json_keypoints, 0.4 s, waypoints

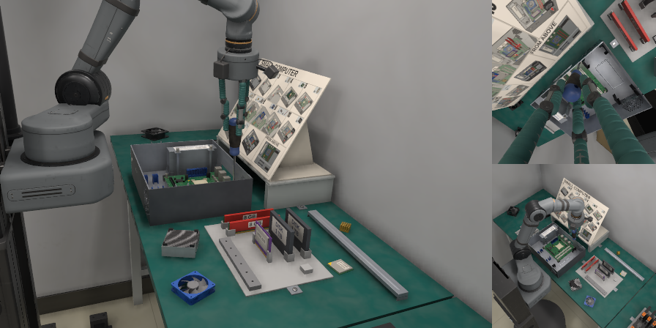R 477 66 208, 6 14 -99, -1 -99 -14, 34. Base. Camera 102 -894 491, 37 86 -35, 93 -37 5
{"arm": {"points": [469.7, 49.6, 326.5, 477.3, 93.0, 211.7, 476.9, 39.8, 204.2]}, "base": [0.0, 0.0, 0.000]}

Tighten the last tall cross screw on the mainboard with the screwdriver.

{"arm": {"points": [476.3, 49.3, 332.3, 473.1, 75.5, 214.9, 480.9, 57.1, 212.3]}, "base": [0.0, -0.1, 0.000]}
